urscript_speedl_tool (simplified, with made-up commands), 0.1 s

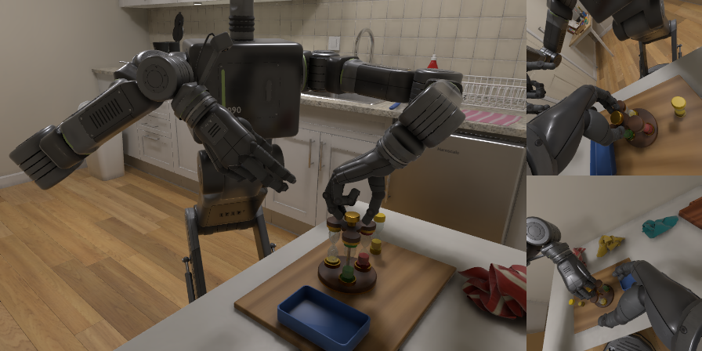R 20 210 619, 68 60 42, 30 29 -91, 84, tips 15 -3 125, 24 96 125, 6 97 125, -10 40 66, -21 39 59. L 166 316 643, -1 100 0, 85 1 -53, 33, tips 15 -23 124, 24 -70 125, 7 -71 125, -10 -40 66, -21 -39 60. Base. Camera 463, 0 35 94, 100 0 0

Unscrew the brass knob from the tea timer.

right: speedl(in_tool([0.000, 0.000, 0.000, 0.00, 0.00, 0.00]), a=5)
right: rq_move(31)
right: set_thumb([0.000, 0.000, 0.000])
right: set_index([0.000, 0.000, 0.000])
right: set_middle([0.000, 0.000, 0.000])
right: set_ring([0.000, 0.000, 0.000])
right: set_little([0.000, 0.000, 0.000])
left: speedl(in_tool([-0.010, -0.003, 0.004, -0.05, 0.00, 2.26]), a=5)
left: rq_move(167)
left: set_thumb([0.000, 0.000, 0.000])
left: set_index([0.000, 0.000, 0.000])
left: set_middle([0.000, 0.000, 0.000])
left: set_ring([0.000, 0.000, 0.000])
left: set_little([0.000, 0.000, 0.000])
set_base([0.000, 0.000, 0.00])
